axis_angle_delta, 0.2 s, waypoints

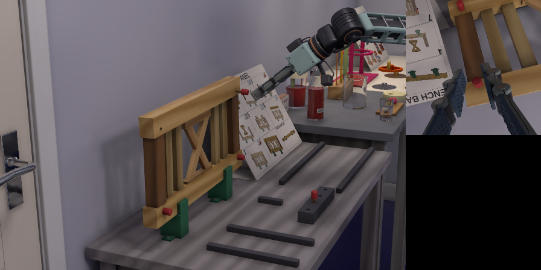R 535 -78 1040, 77 6 -63, -8 100 1, 27. Base. Camera -190 1494 1419, 48 -83 -28, -87 -50 -2

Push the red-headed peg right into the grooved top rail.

position: 0.0 0.0 0.0; rotation: 0.11 0.97 0.20 0.1; gripper: 0.2
